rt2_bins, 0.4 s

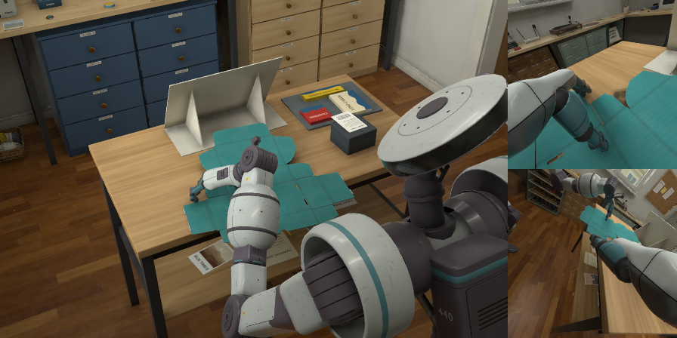R 620 -554 929, 2 8 -100, 27 96 9, 33, tips 73 128 92, 37 174 124, 6 190 126. L 823 148 883, 35 -10 -93, -38 -92 -5, 119, tips 23 10 152, 30 -130 154, 6 -130 155. Base. Camera -510 655 2101, 71 -34 -62, -45 -89 -2

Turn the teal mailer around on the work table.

0 128 128 128 128 128 128 183 128 128 128 128 128 128 128 128 128 122 127 129 127 128 153 31 128 128 128 128 128 128 128 128 128 128 128 128
